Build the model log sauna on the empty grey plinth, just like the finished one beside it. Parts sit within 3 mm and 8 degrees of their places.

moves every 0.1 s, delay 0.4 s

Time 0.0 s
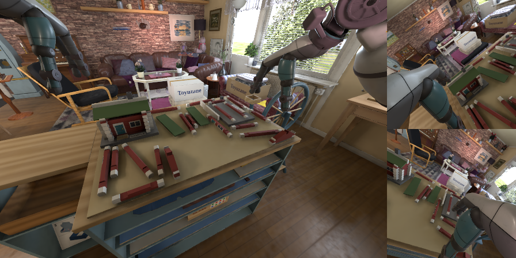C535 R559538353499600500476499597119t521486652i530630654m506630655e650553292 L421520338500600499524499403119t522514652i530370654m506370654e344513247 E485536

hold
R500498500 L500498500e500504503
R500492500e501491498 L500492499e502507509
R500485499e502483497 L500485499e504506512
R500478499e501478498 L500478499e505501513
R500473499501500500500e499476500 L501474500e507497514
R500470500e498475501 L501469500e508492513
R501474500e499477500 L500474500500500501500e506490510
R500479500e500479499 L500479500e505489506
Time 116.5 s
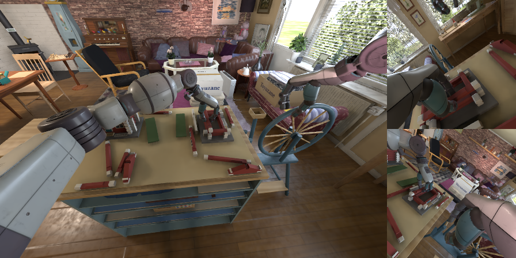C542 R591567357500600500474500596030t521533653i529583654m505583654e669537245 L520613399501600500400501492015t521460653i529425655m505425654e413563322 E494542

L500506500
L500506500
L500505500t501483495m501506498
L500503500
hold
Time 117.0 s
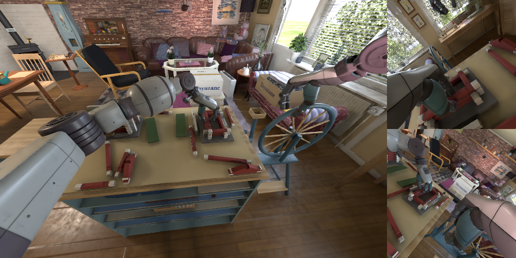C542 R591567357500600500474500596030t521533653i529583654m505583654e669537245 L519616398504600501400504494015t521460653i529425655m505425654e412566321 E494542

hold
Lt500491498i500506498m500503499
Lt501500500i500501500m499500500
Lt500501500i500499500m500499500
hold
Lt500500499i500499500m501499500
Lt500501500i500499500m500499500
Lt500505500i500495500m500494500
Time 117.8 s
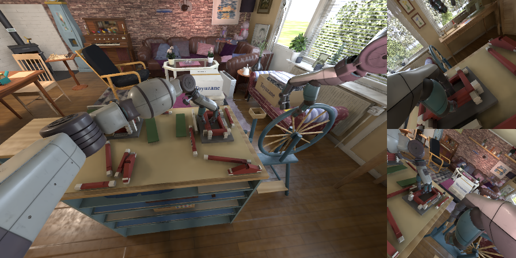C542 R591567357500600500474500596030t521533653i529583654m505583654e669537245 L519617398503600501400504494016t521461653i529425655m506424655e412567321 E494542

L500500500t500507500i500493500m500494500
Lt500504500i500495500
hold
R499498500 L500496500
R498494500 L501490500
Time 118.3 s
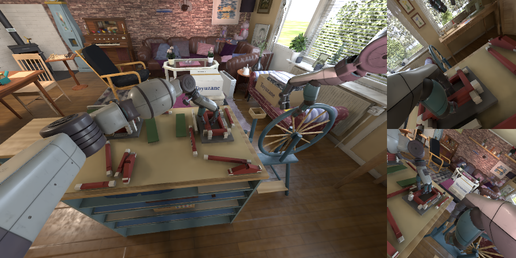C542 R591567357500600500474500596030t521533653i529583654m505583654e669537245 L519618398503600501400504494022t521464653i529422655m506421655e412567321 E494542

R493490499 L500480500i501500500
R485487498 L498471500500499500500e495483502
R474487497 L492462499500498500500e489477501
R463489496 L484454497500497500500e482475499
R456495495e490504533 L476451494499495500500e475476496
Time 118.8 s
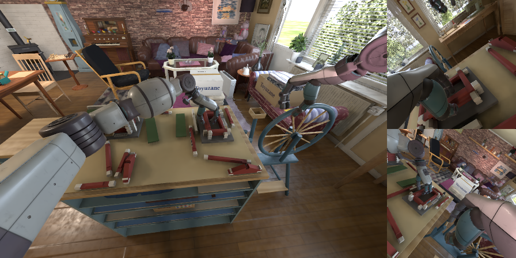C542 R591566357500600500474500596030t521533653i529583654m505583654e668537245 L519616398503600501400504494031t521468653i529417655m506417655e412566321 E494542

R454500496 L469453493499493500500e469476492
R458504496 L463457492499492500500
R466509496 L459460491500492501500
R478512497 L456465490499491501500
R489511498 L453468489499490501500e461483480
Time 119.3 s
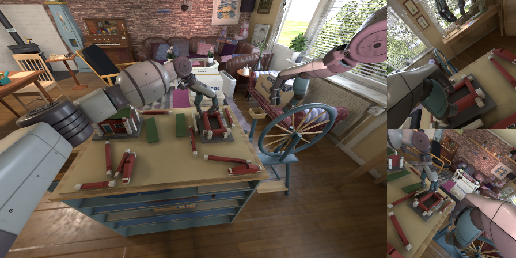C542 R577561356500600500474500597030t521533653i529583654m505583654e665539256 L514596397503600501401503489030t521468653i530417655m506417655e405556321 E494542

R496508499 L451472489499489500500e460484477
L450474489499489500500e461485475
L448478488499489501500e462488473
L447480488499489501500e463489472
L446485488499489501500e464491470
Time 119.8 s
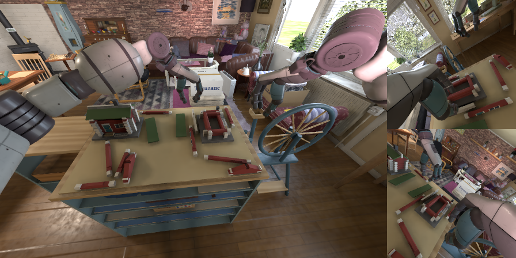C542 R562565355500600500474500597030t521533653i529583654m505583654e661542267 L493577393502600501404502474030t521468653i530417655m506417655e386546313 E494542

L446488488499489501500e466493469
L450492489499490500500e470495470
L456500490499491500500e475499473
L467506493499493501500e482501479
L481509496499496501500
